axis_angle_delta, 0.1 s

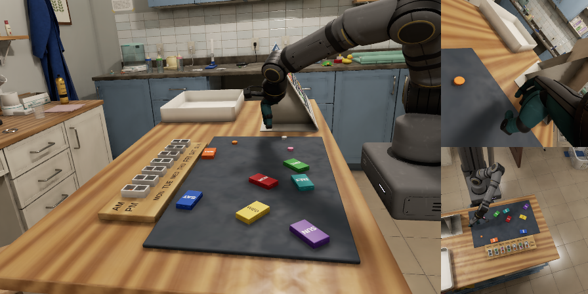R 446 -110 50, 0 1 -100, 16 -99 -1, 19, tips 14 17 91, 14 62 92, 5 37 62. Base. Camera 417 822 332, 17 -92 -34, -99 -16 -6

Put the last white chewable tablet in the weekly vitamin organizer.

position: -4.7 -1.0 -1.2; rotation: -0.02 0.03 -1.00 13.7; gripper: 1.9; thumb: 0.0 0.0 0.0; index: 0.0 0.0 0.0; middle: 0.0 0.0 0.0
base: 0.0 0.0 0.0
